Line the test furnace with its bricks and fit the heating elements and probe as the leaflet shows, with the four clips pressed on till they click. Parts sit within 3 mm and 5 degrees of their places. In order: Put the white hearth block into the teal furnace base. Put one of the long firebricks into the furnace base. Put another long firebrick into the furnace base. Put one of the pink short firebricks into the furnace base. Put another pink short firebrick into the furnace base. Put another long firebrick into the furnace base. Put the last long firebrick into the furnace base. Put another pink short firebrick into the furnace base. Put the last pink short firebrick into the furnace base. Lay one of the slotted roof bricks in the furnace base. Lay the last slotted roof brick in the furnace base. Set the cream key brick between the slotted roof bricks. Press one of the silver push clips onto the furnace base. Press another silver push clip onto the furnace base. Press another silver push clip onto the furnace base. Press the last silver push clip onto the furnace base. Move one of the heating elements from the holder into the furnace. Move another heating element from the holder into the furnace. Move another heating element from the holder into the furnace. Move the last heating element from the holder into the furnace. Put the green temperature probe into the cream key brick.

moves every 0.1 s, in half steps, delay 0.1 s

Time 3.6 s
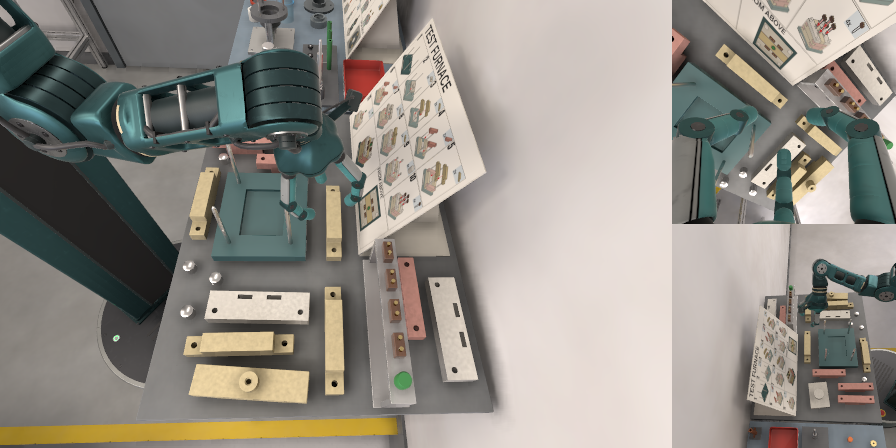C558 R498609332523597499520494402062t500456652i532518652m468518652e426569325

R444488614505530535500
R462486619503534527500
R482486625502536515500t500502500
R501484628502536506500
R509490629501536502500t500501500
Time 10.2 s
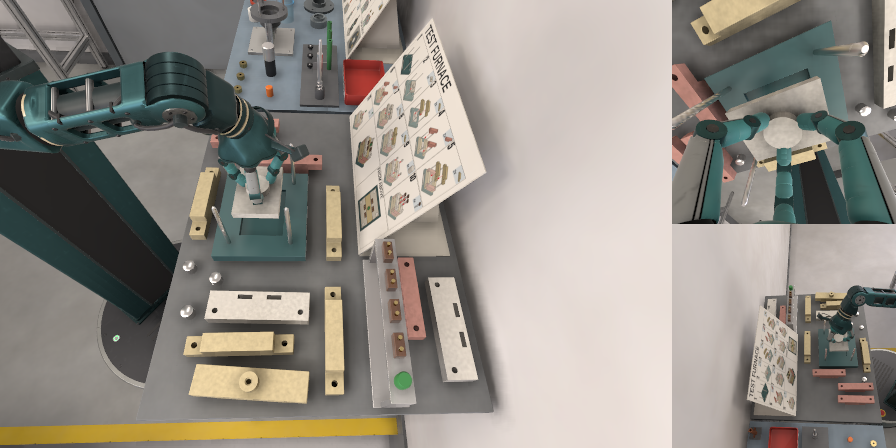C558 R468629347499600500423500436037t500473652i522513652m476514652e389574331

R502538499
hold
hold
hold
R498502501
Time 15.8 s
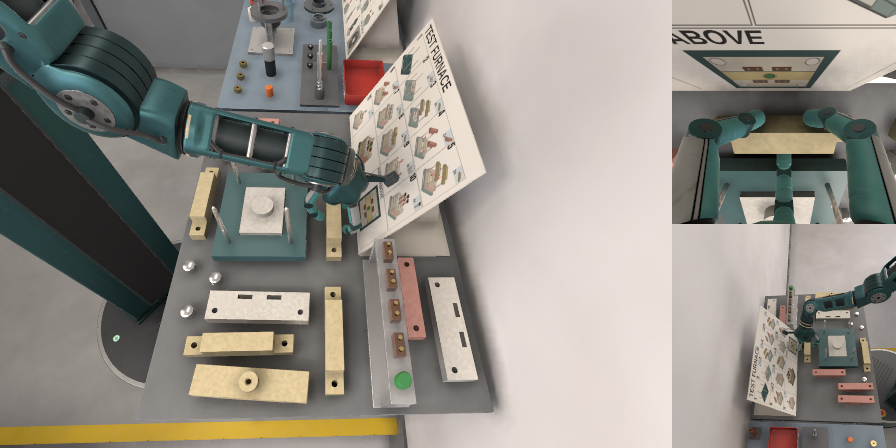C558 R506647345500600500451500413050t500467652i529517652m471517652e437564331

Rt500504500i497498500m504498500
Rt500504500i497498500m504498500
Rt500504500i497498500m499500500
Rt500505500i499500500
Rt500501500m502499499
Rt500503498i495497498m509495497
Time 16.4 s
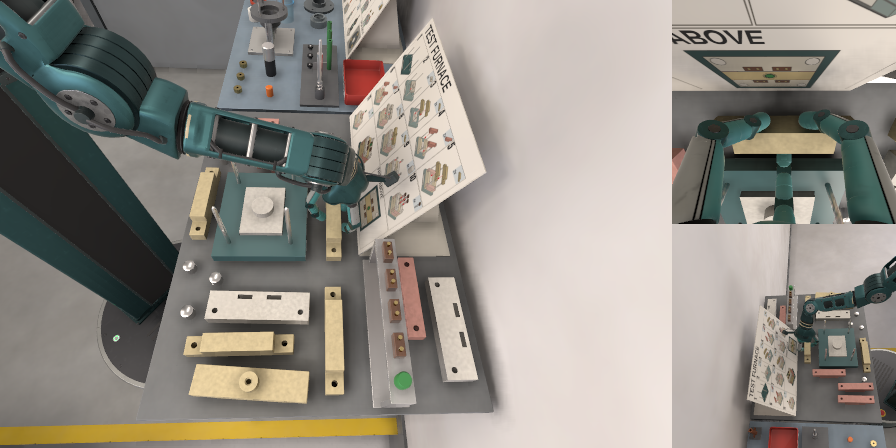C558 R506647345500600500451500413041t500474653i524514652m473516653e437564331

Rt500507497i489494496m515492495
Rm513493495
R500496500i492496497
R500474500m513493495
R498446501
R497416499
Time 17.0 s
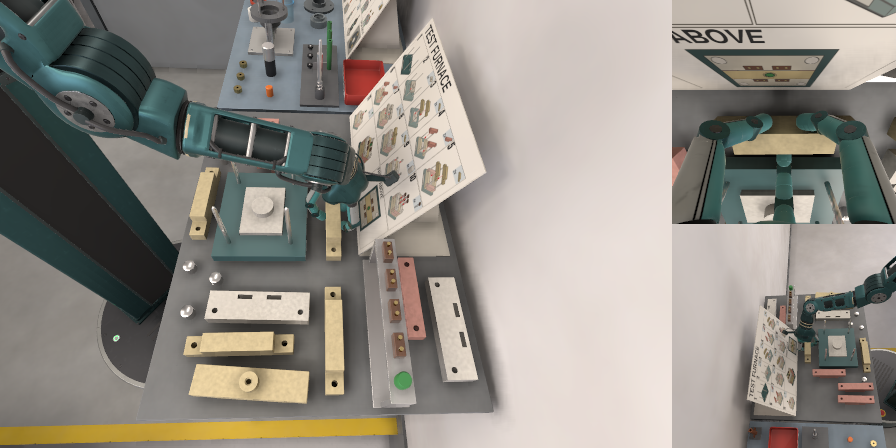C558 R506644345500600500452500413036t500476652i522512651m474515652e434565331

R491396501i492496497m514492495
R485386502t500507497i491496496m515491494
R476386503t500508497i489495496m517490493
R458392505t500509496i488495495m518490492
R442402506t500508497i489495496m517490493
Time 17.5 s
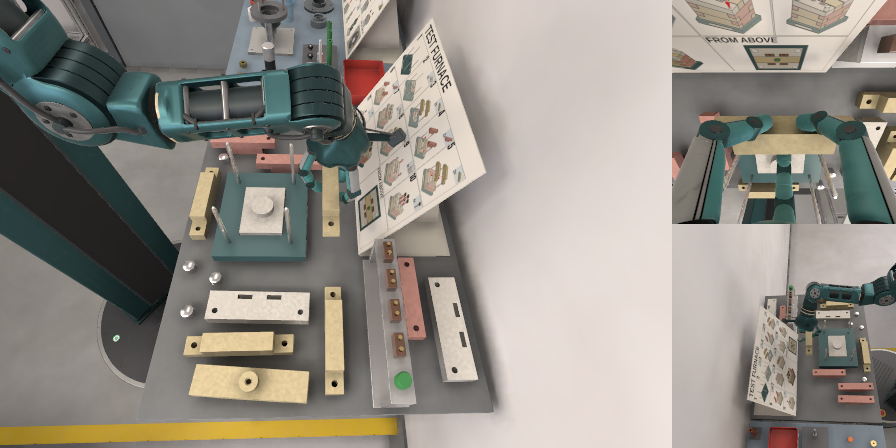C558 R503620346501600500451500413035t500476651i521512651m474515652e428568331

R423426509i490496496
R417452510i490496496
R436494507i490497496
R467524504i490497496
R489528502i489497496
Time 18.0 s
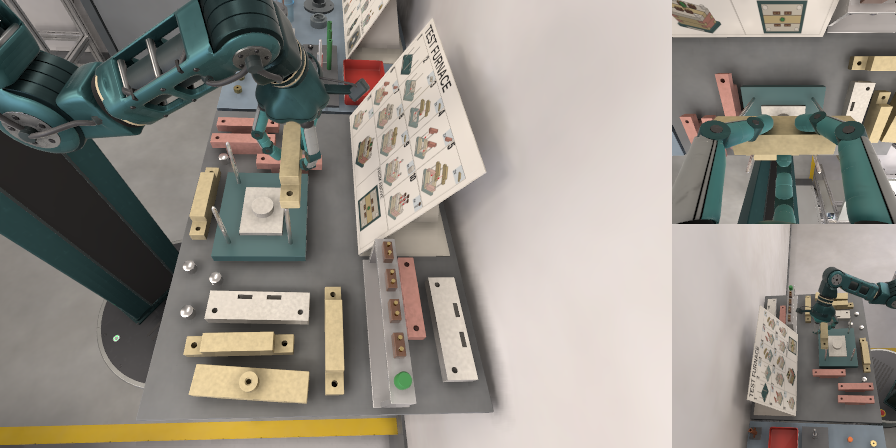C558 R486604347501600500451500413034t500477651i520512651m474515653e416572331

Ri489497496
Ri489498496
Ri489498496
Ri489498496
R502502499500500504500i489498496
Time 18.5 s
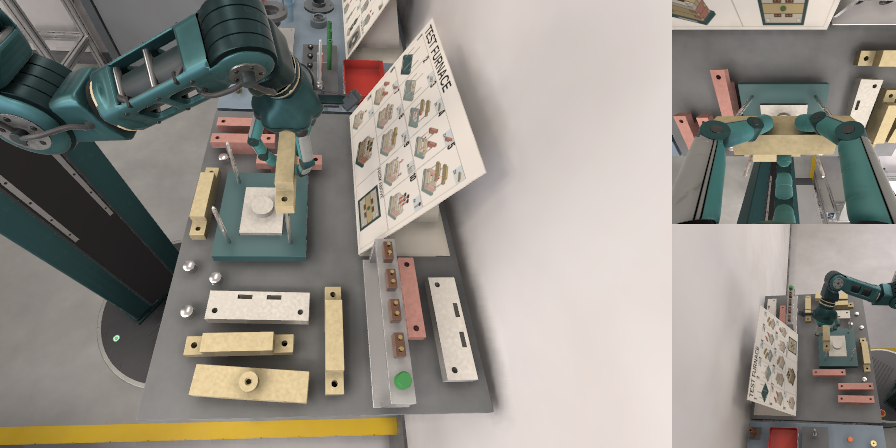C558 R485608347500600500451500413034t500477651i520512651m474515653e414573331

R504506500501500509500i489499496
R504512500500500507500i489499496
R503520501i489499496
R500528500i489499496
R497534499i489499496
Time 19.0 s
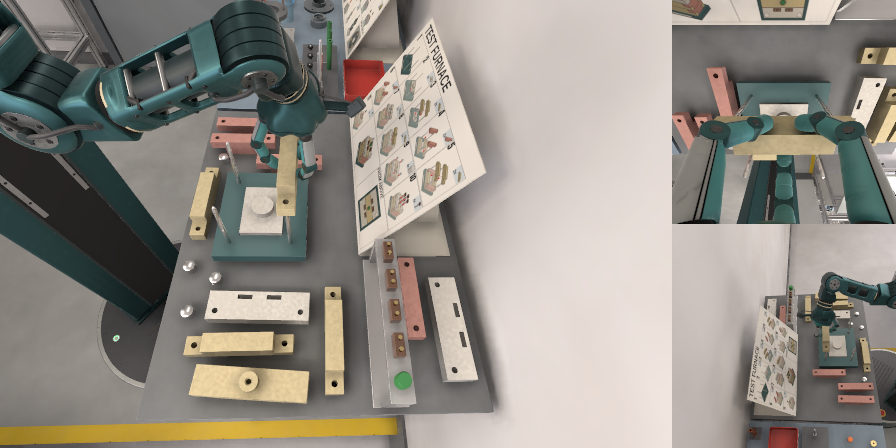C558 R485611347496600500452498413034t500477651i520512651m474515653e416572331

R497550499t500508497i490494495m517490493
R500566500
R500576500
R500576500
R500570500
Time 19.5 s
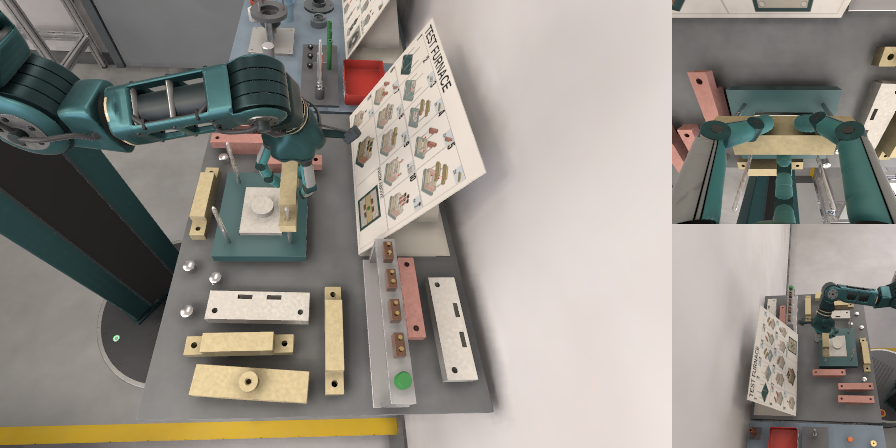C558 R485627347496600500452498413033t500478651i519511650m474515653e413573331

R500560500
R500546500
R499530498
R499514498
hold
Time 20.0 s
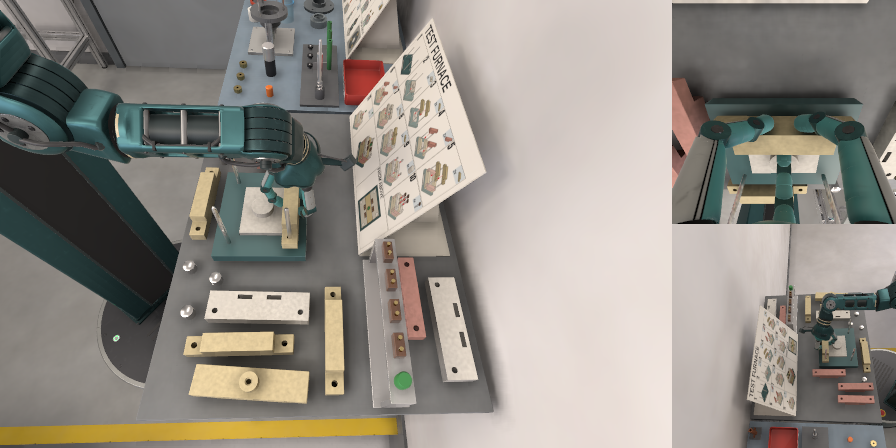C558 R485640347496600500452498413033t500478651i519511650m474515653e413573331

hold
Rt500507497i491495496m517490493
R500500500t500502499i496497498m512493495
Rt500493501i504503501m503498498
Rt500488501i511506502m496502499
Rt500488502i511507502m496503500
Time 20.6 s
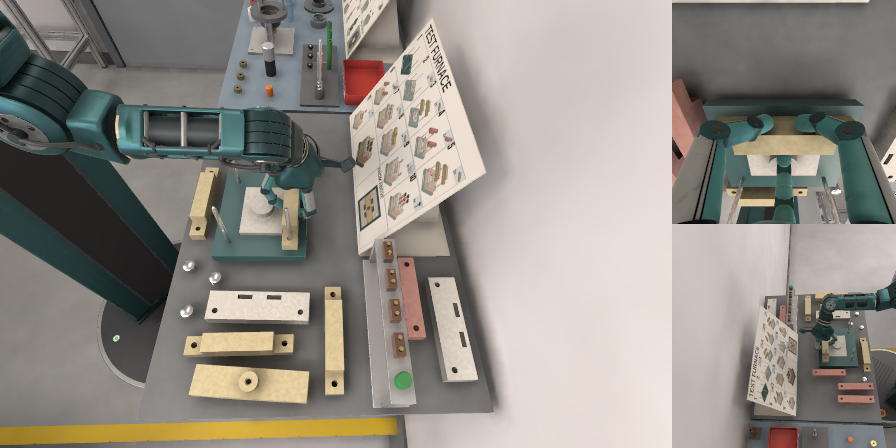C558 R485640347496600500452498413036t500476651i520512650m473515653e413573331

Rt500492501i510506502m496503501
Rt500497501i504502501
Rm499500500
R500496500t500501500i499499500
R500470500
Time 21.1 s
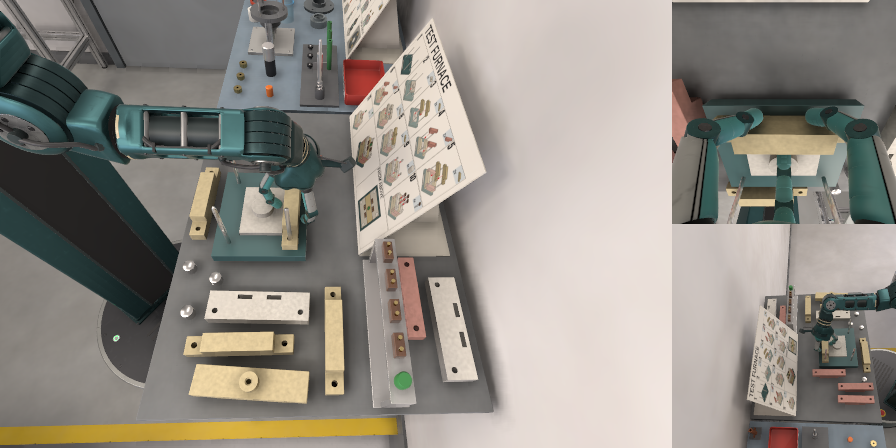C558 R485640347496600500452498413056t500464653i532518653m469518653e413573331

R500436500t500498500i501501500m498501500
R500402496
R495384489
R489380471500500500500
R482396450501500497500
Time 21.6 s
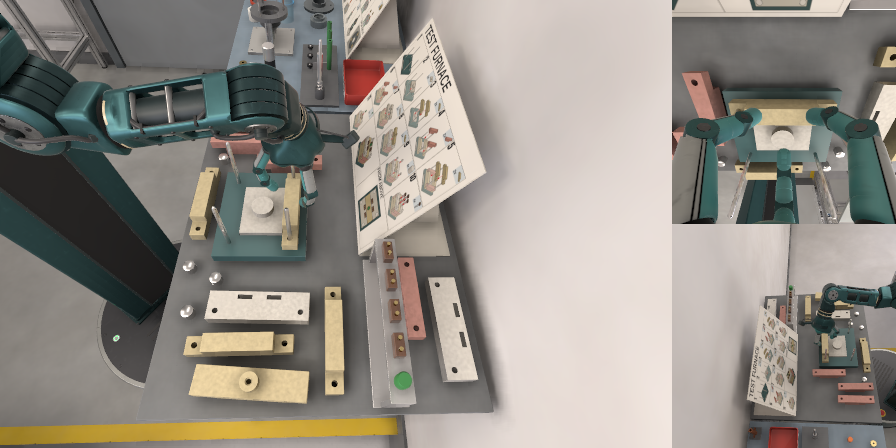C558 R485622346497600500452498413059t500462653i532519653m467519653e413573331

R474454422501500497500
R468512409501500497500
R474548429
R485554462
R495536489
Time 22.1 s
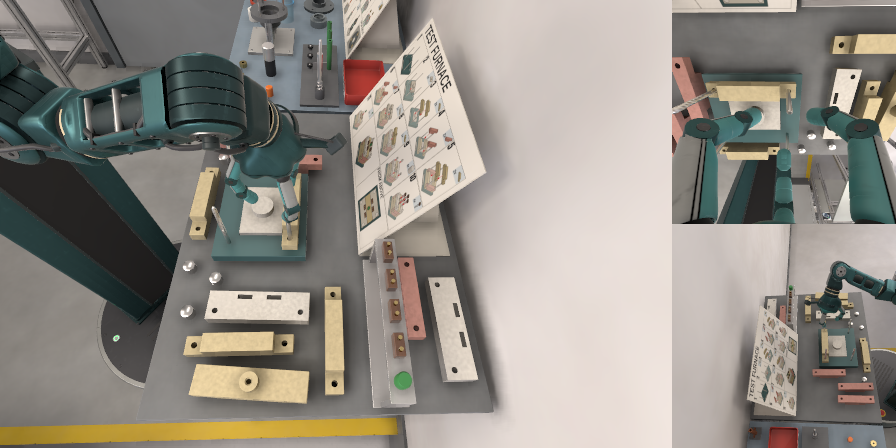C558 R479615328500600501451501413059t500462653i533519653m467519653e408574328

R501514497
R503502501499500498500
R500500500
hold
hold
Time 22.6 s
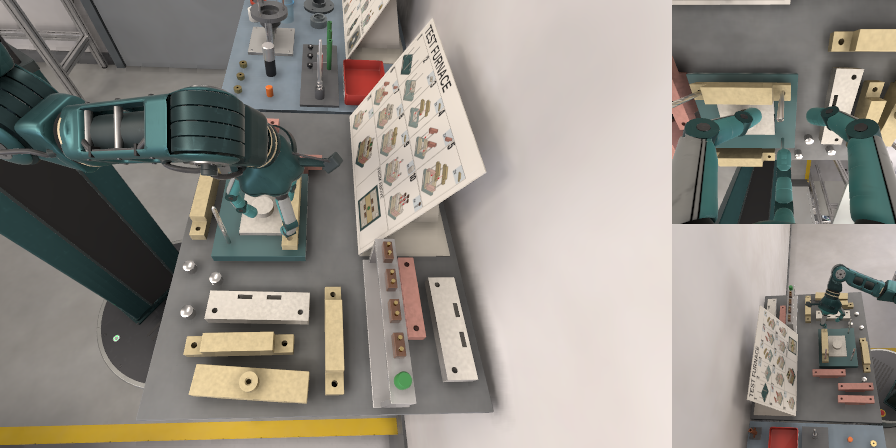C558 R478618327500600501451500413059t500462653i533519653m467519653e407574328

B492500500
B480500500
B464500501
B452500502
B443500502
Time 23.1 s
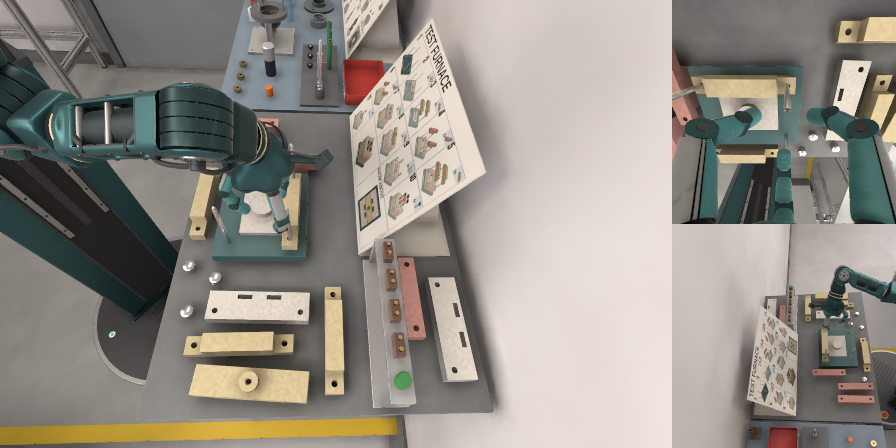C558 R471619332499600501451501413059t500462653i533519653m467519653e397574335

B438500501
B437500501
B439500501
B447500501
B457500500
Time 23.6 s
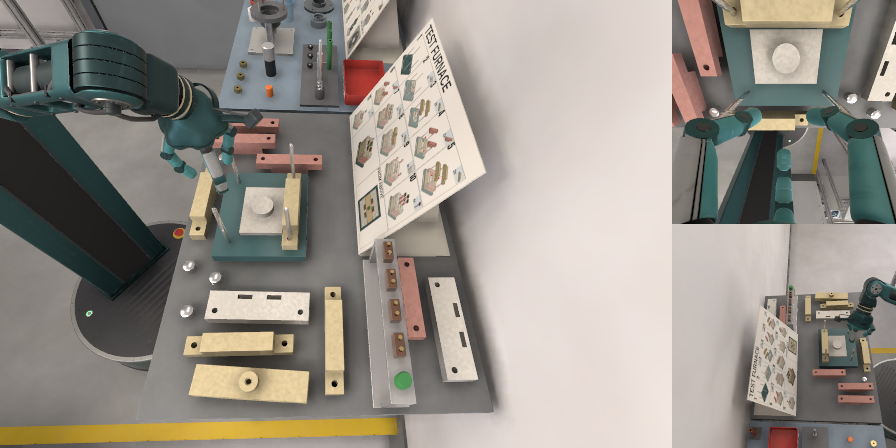C558 R444618351500600500452500413059t500462653i533519653m467519653e371574353

B470500500
B485500500
hold
hold
hold
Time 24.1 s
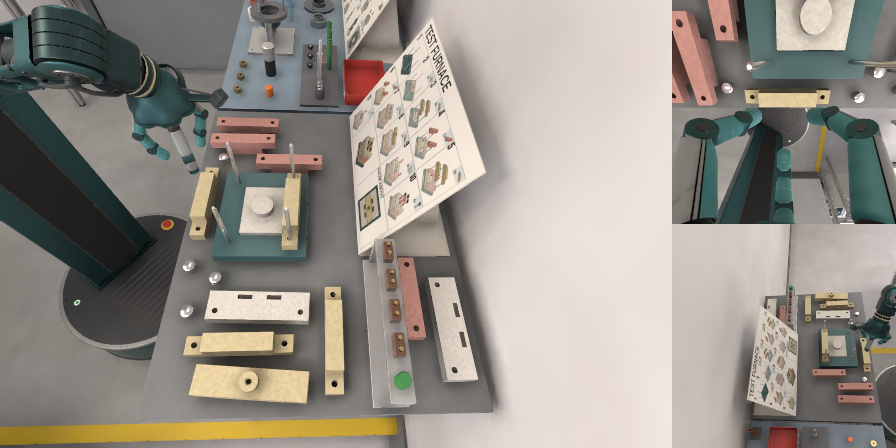C558 R436618357500600500452500412059t500462653i533519653m467519653e365574357

hold
hold
hold
hold
hold
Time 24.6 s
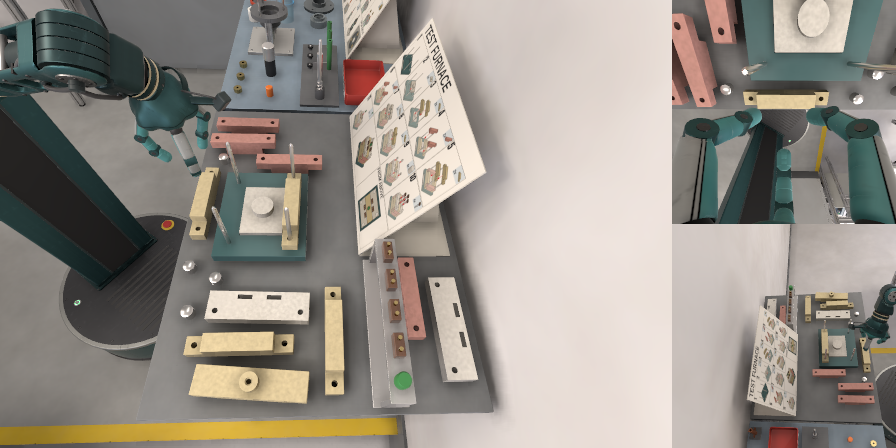C558 R436618357500600500452500413059t500462653i533519653m467519653e365574357

R505526497
R503550498
R502572496
R504578495
R505570497
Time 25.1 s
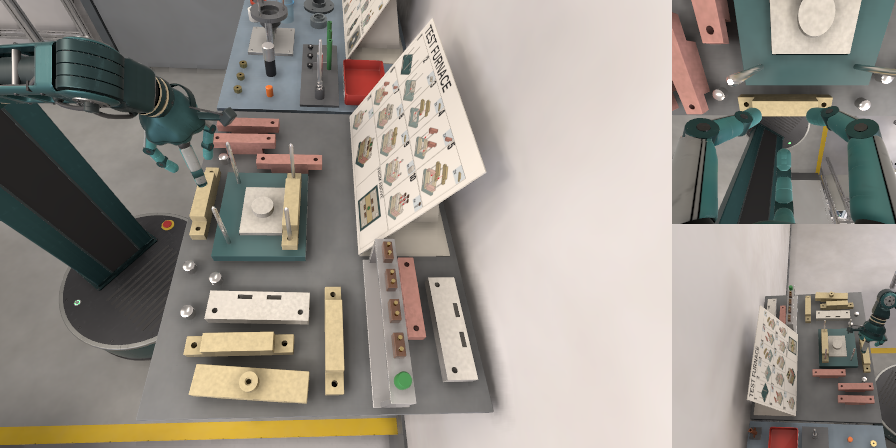C558 R437629356500600501451500413059t500462653i533519653m467519653e365574357

R505552497
R503530498
hold
R498500501
hold
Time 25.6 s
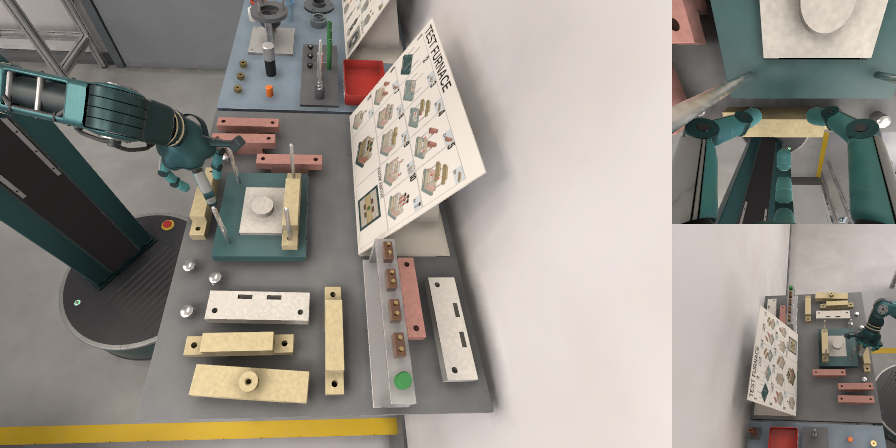C558 R438639355500600501452500413059t500462653i533519653m467519653e366574357

R498500501498500501500
R500500500
R500508500
R498526501
R497538502
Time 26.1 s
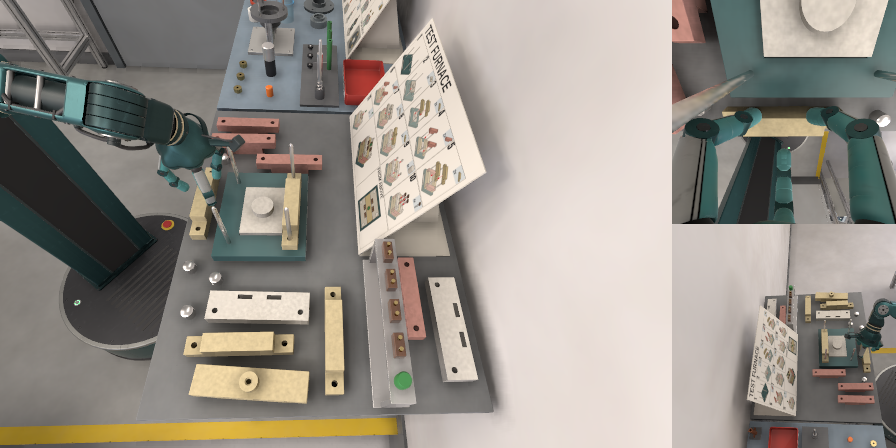C558 R437640355500600500452500413059t500462653i533519653m467519653e366574357

R498540501
R500530500
R500516500
hold
hold
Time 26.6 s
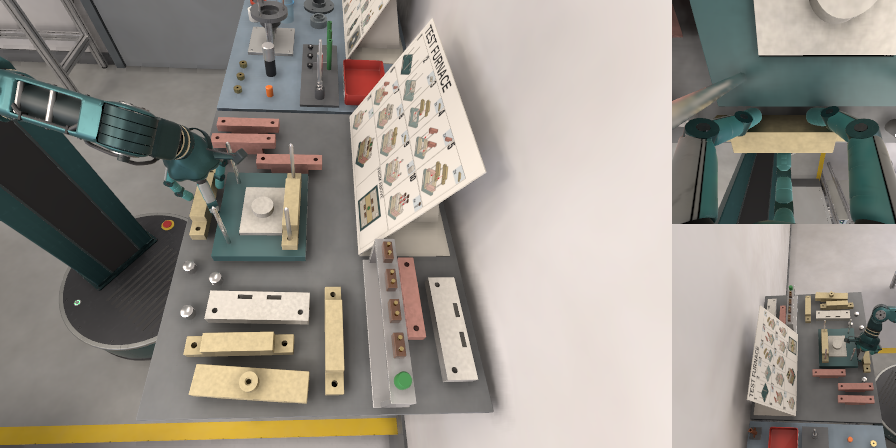C558 R437647356499600500452500413059t500462653i533519653m467519653e367573357

Rt500506500i495497500m505497500
hold
Rt500506500i495497500
Rt500506500i495497500m505497500
Rt500506500i495497500m505497500
Rt500506500i495497500m505497500
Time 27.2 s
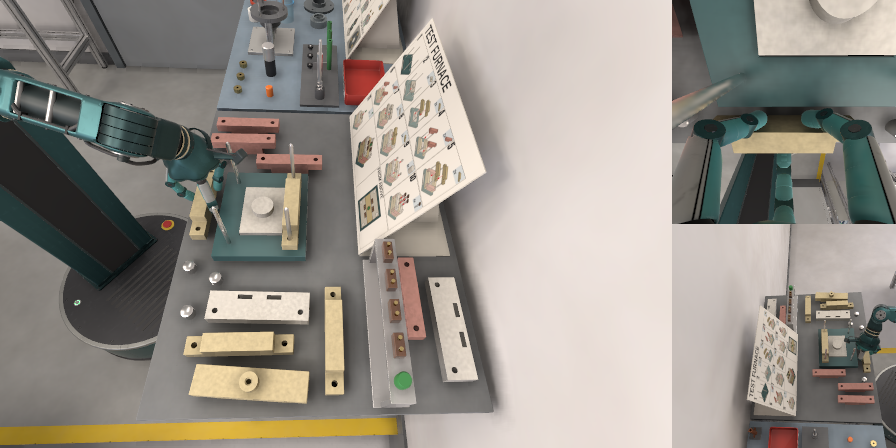C558 R437647356500600500452500413045t500470653i527515653m473516653e367573357

Rt500507499i495497499m500500499
Rt500507499i499500499m500500499
Rt500504498i496498498m506496498
Rt500505497i491495496m514492495
Rt500510495i485491493m520489492
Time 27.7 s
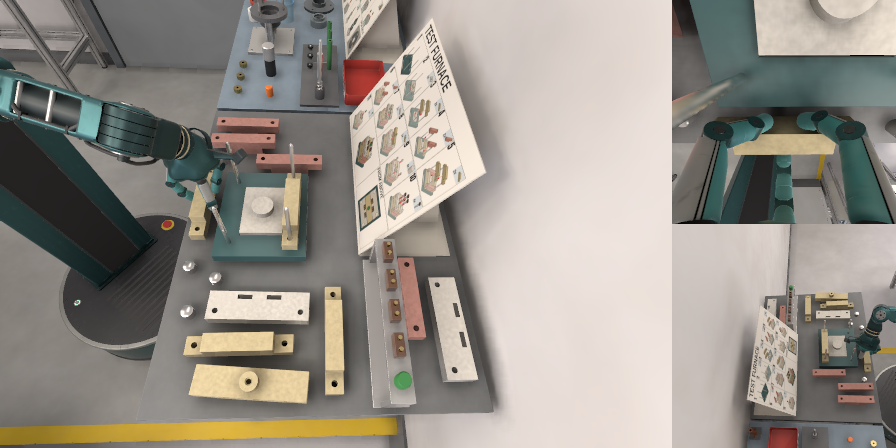C558 R437647356499600500451500413037t500476653i522513652m473516653e367573357

Rt500511496m520489492
R500486500t500506498i492496497m515492495
R502462499i493497497m514492495
R502432499i493497498
R503408498i493498497m517491493
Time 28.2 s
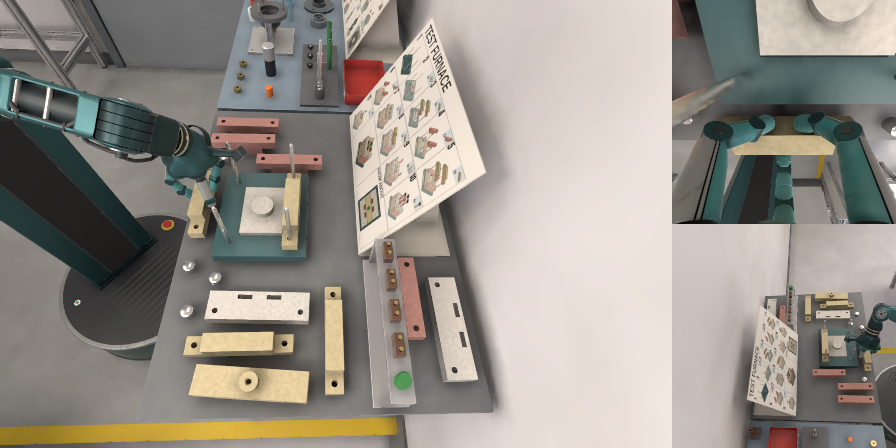C558 R437642356500600500452500413033t500479651i519511651m473516653e365574357

R510394496t500506498i491497497m519490493
R516388492i489497496m520489492
R526388486t500508497i488496495m520489492
R539394480i487496495m519490492
R557412471i488497495m519490492
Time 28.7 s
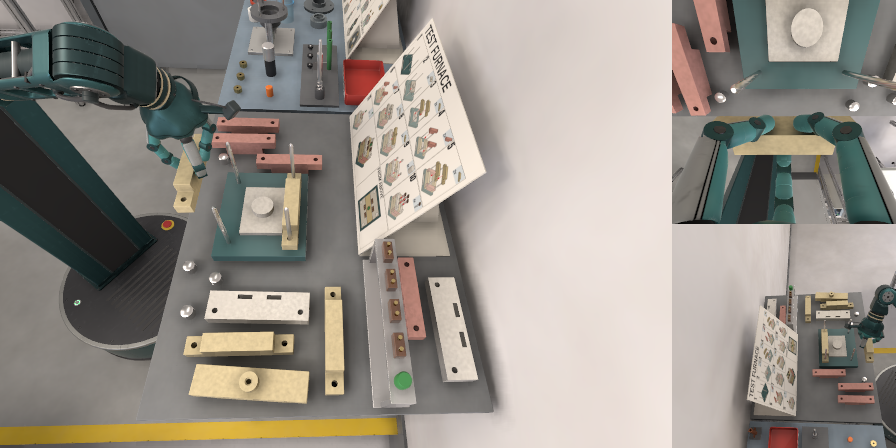C558 R441615354500600500452500413032t500479652i518511651m473515653e373572355

R569436463i488497495m520489492
R561472466t499507497i488498495m520489492
R541510479t499507497i487498495m520489492
R516526492t499507497i487499495m520489492
R503516498t499507497i487499495m520489491
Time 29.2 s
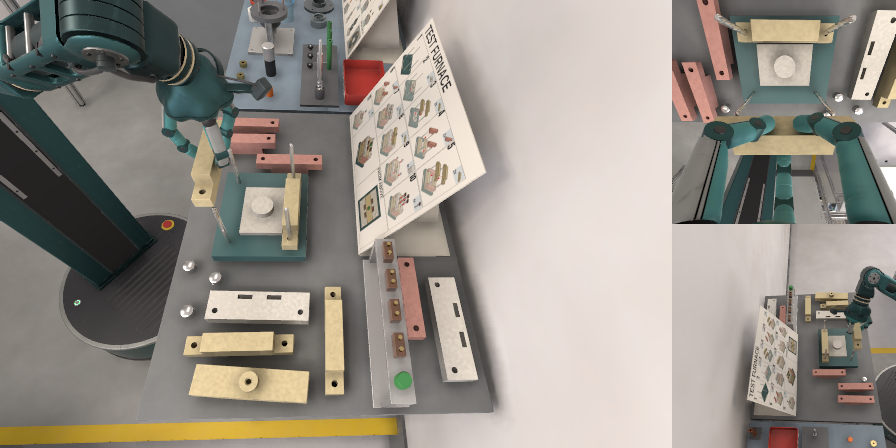C558 R455607347499600500451499413032t500479652i518510651m473515653e386567350

Rt499507497i487499495m520489491
Rt499507497i487499495m520489491
Rt499506497i487500495m520489491
R502502499499500503500t499506497i488500495m520489491
R503506501500500507500t499506497i488500495m520489491
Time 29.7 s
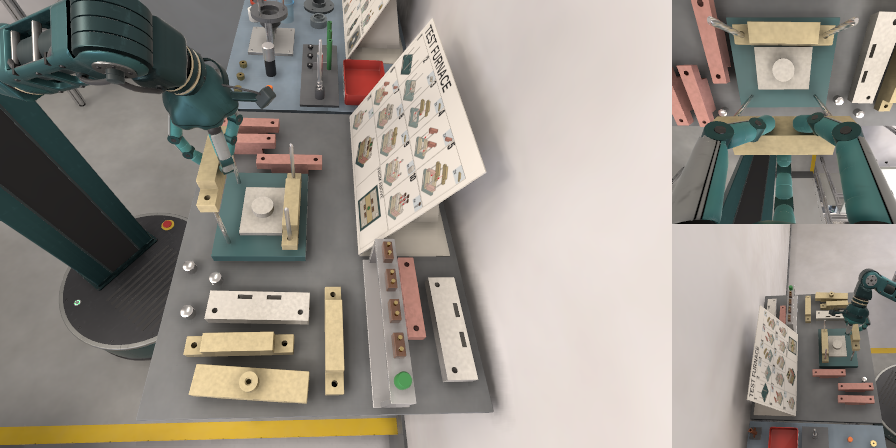C558 R455608347500600500451500413032t500479651i518510651m473515653e386567350

R504510502499500510500t499506498i488500496m520489491
R503516501t499506498i488501496m520489491
R502522499t499506498i488501496m520489491
R499530498t499506498i487501496
R500542500t499506498i487501496m520489491
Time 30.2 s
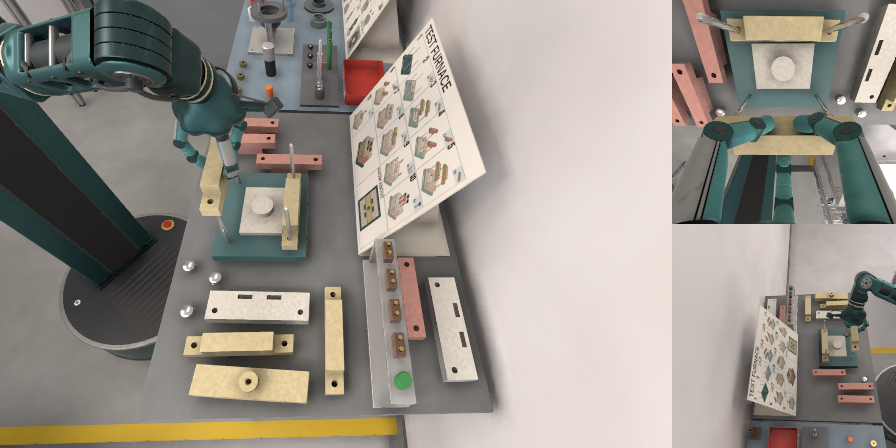C558 R455612347494600499452497413032t500479652i518510651m473515653e388567350

R498560501t499506498i487501496m520489491
R498572501t499506498i487501496m520489491
R500576500t499506498i487501496m520489491
R500572500t499506497i487501496m520489491
R500566500t499506497i487501496m520489491
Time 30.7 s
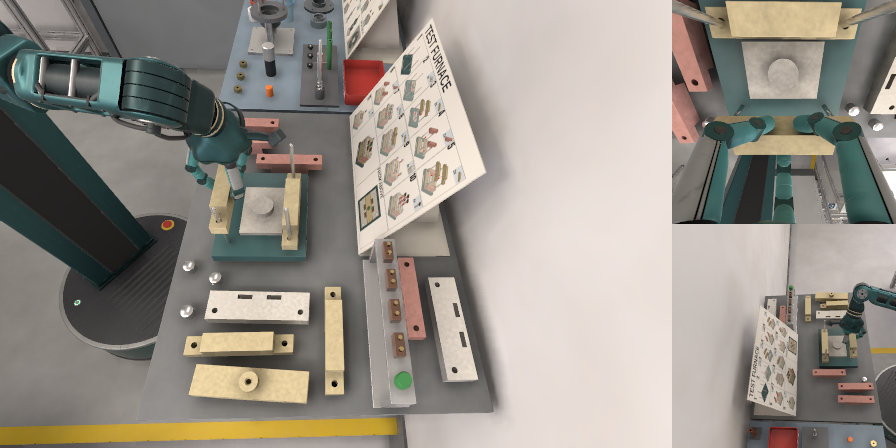C558 R455629347494600499451497413032t500479652i518510651m473515653e387567350

R500554500t499506498i487501496m520489491
R500538500t499506498i487501496m520489491
R500520500t499506498i487501496m520489491
Rt499506498i487501496m520489491
Rt499506498i488501496
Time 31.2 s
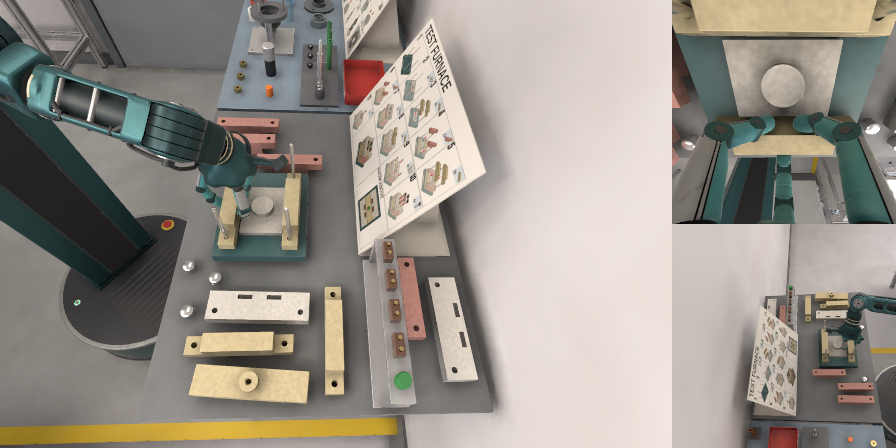C558 R455640347495600499452497413032t500479652i518510651m473515653e388566350

Rt499506497i487501495
Rt499506497i487501495
R500502500t499503499i494500498m511494496
Rt500500501i500500501m501500500
Rt500499500i501501500m499500500
Rt500498500i502501500m499500500
Rt500497500i502501500m499501500
Rt500497500i503502500m499501499
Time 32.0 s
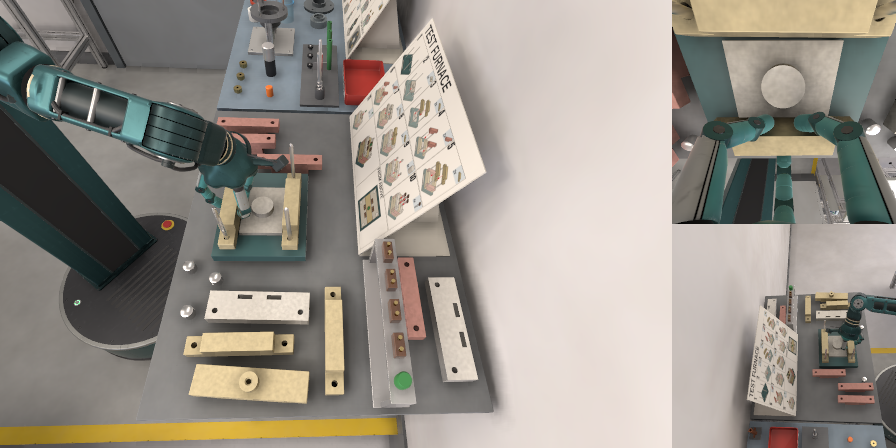C558 R455640347495600499452497413036t500477652i520511651m471517653e388566350

Rt500489500i510506501m494504499
Rt500489500i511506501
Ri508504501m497502500
Rm501499500
R500484500m503498500
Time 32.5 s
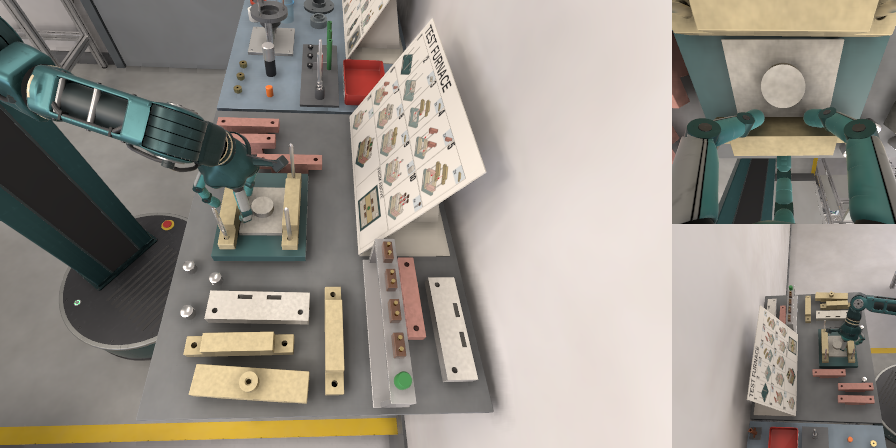C558 R455640347495600499452497413057t500465652i530517652m466520653e388566350

R500454500
R498420508500502500500t500497500i502501500m500500499
R498396523500506500500m499500500
R495392548499514498500
R493402575499522498500
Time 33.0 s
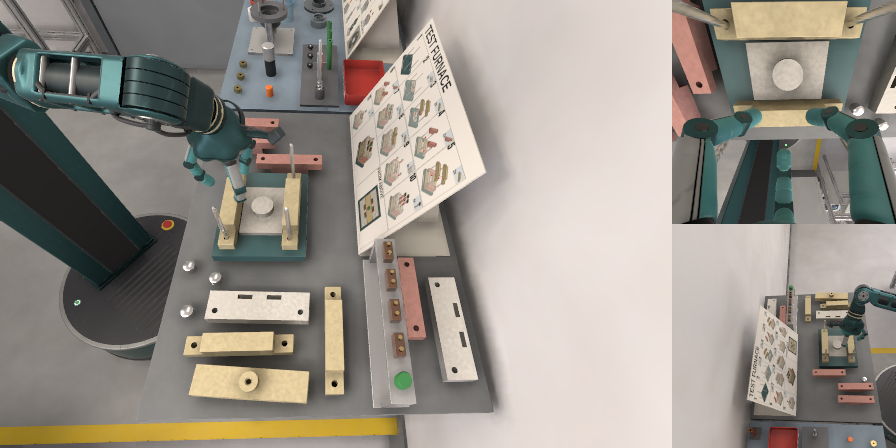C558 R455620351496600499447497415059t500462652i532519653m467519652e384568352

R491424601499528498500
R491448620501532497500
R489476628501534497500
R490500630501536497500
R489532621501534497500
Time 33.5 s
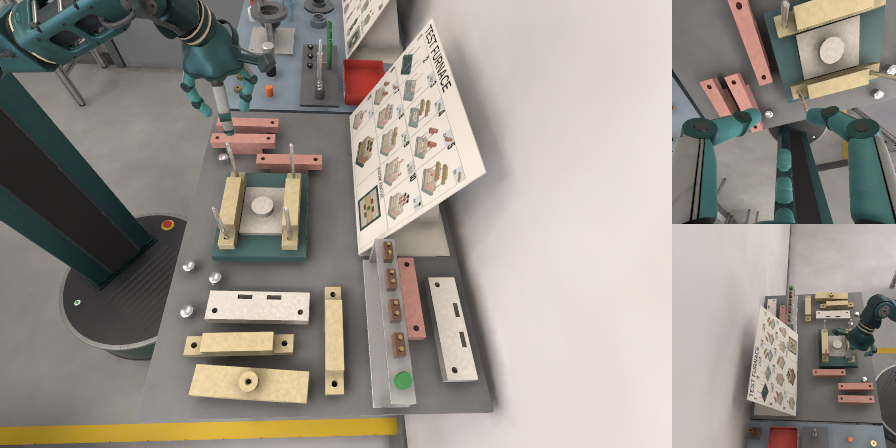C558 R452608377498600499428498431059t500462652i532519653m467519653e379571361

R489566606501528497500
R491594579501522497500
R496610553501514497500
R497604525501508497500
R498586508
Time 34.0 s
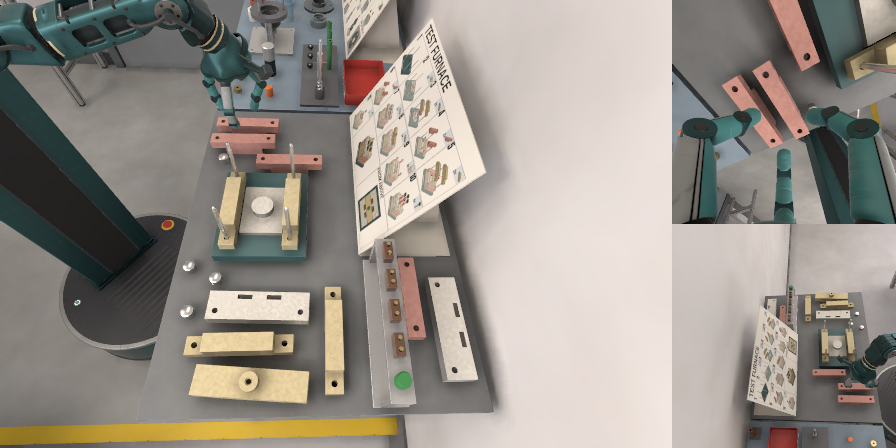C558 R450629399499600499416499446059t500462652i532519653m467519653e374572368

R498556501
R500526500502500499500
hold
hold
hold
R501518497
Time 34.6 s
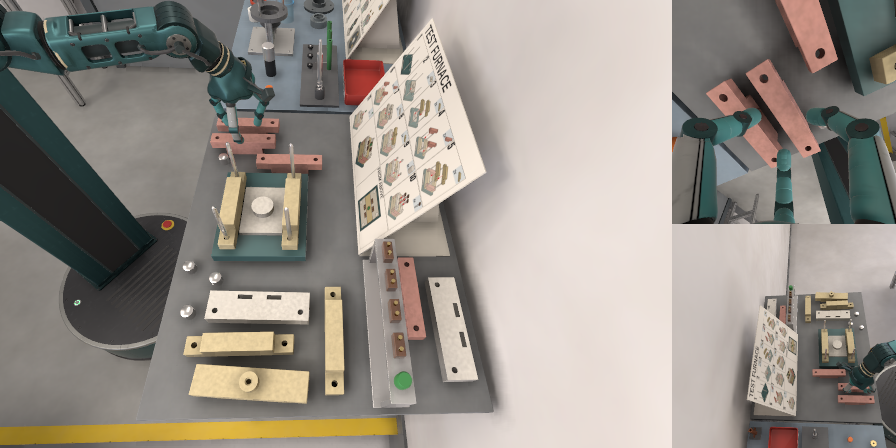C558 R450638400500600499415500447059t500462652i532519653m467519653e374572368

R501536497
R499544498502500499500
R500538500
R500524500
hold
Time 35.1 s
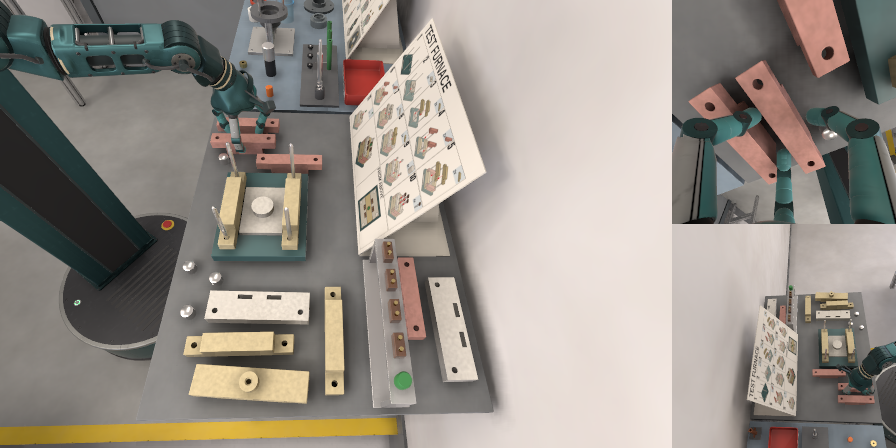C558 R450647399500600500415500447059t500462652i532519653m467519653e375571368

hold
Rt500502500i498499500m503498500
Rt500504500i496497500m505497500
Rt500504500
Rt500504500i496497500m505497500
Rt500504500i496497500m504497500
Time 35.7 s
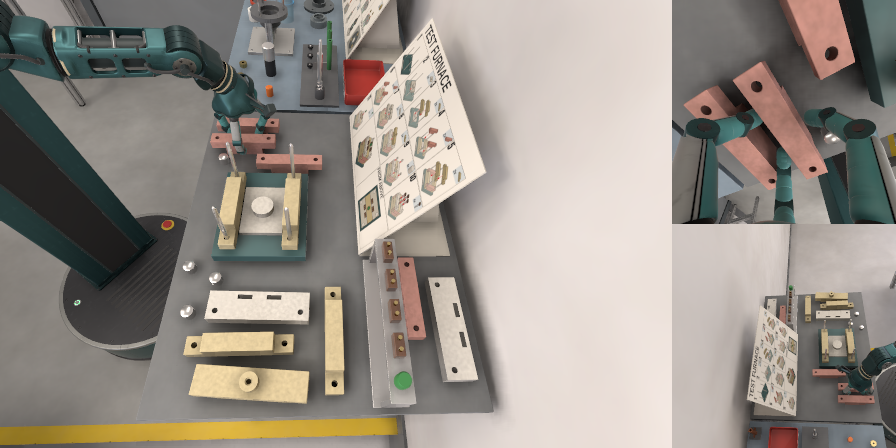C558 R450647399500600500415500447050t500466652i529517652m472516653e375571368

Rt500504500i496497500m505497500
Rt500504501i496497500m505497500
Rt500504501i499500500m501500500
Rt500505500
Rt500507499
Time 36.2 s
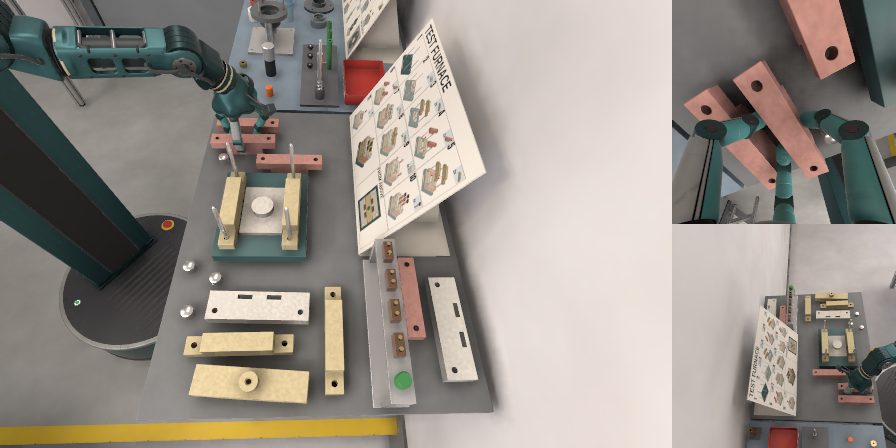C558 R450647399500600500415501447042t500471653i526515653m475514653e375571368

Rt500507499
Rt500503499i496498499m504498499
Rt500505498i489494496m509495497
Rt500509496i483491493m514492494
R500496500
